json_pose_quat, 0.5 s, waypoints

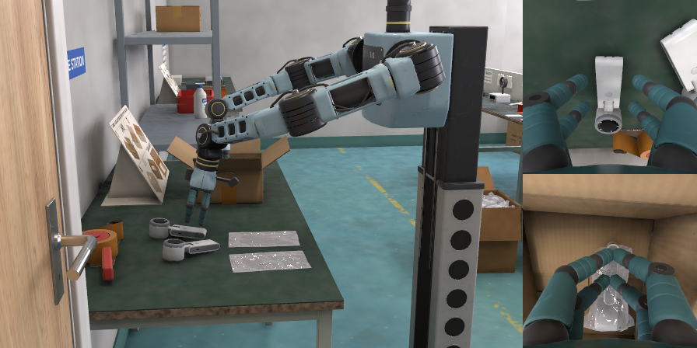R 519 -368 823, 0 18 -98, 100 0 0, 0, tips 19 -2 130, 19 10 131, -19 6 132, -19 -7 133. L 584 -2 813, 22 -2 -97, 9 100 0, 49, tips 18 32 131, 19 -32 131, -19 -32 131, -19 32 131. Base. Camera 540 1588 1328, -8 -97 -25, -100 8 -1
{"right": {"position": [0.519, -0.368, 0.823], "rotation": [0.064, -0.705, -0.703, -0.062], "gripper": 0.000, "thumb": [0.019, -0.002, 0.130], "index": [0.019, 0.010, 0.131], "middle": [-0.019, 0.006, 0.132], "ring": [-0.019, -0.007, 0.133]}, "left": {"position": [0.584, -0.002, 0.813], "rotation": [0.113, 0.047, 0.992, -0.004], "gripper": 0.049, "thumb": [0.018, 0.032, 0.131], "index": [0.019, -0.032, 0.131], "middle": [-0.019, -0.032, 0.131], "ring": [-0.019, 0.032, 0.131]}, "base": [0.000, 0.000, 0.000]}

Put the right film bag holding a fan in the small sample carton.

{"right": {"position": [0.519, -0.369, 0.829], "gripper": 0.010, "thumb": [0.019, -0.015, 0.131], "index": [0.019, 0.015, 0.131], "middle": [-0.019, 0.015, 0.131], "ring": [-0.019, -0.015, 0.131]}, "left": {"position": [0.586, -0.001, 0.778], "rotation": [0.112, 0.052, 0.992, -0.004], "thumb": [0.018, 0.033, 0.131], "index": [0.019, -0.033, 0.131], "ring": [-0.019, 0.031, 0.131]}}
